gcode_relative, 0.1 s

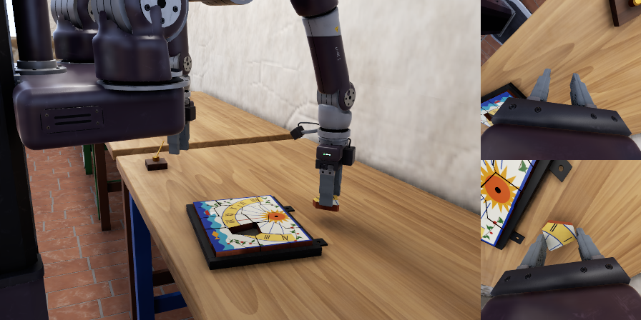R 505 -95 64, 1 0 -100, 81 59 1, 59. L 297 287 107, -1 -1 -100, 78 62 -1, 40. Base. Camera -136 -828 431, 47 84 -29, 87 -49 1

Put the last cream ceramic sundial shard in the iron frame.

T1 G91 G1 X-17.1 Y0.2 Z0.8 A-0.1 B0.0 C10.0 S46.2
T2 G91 G1 X-1.0 Y22.3 Z-6.4 A0.0 B-0.1 C10.7 S40.3
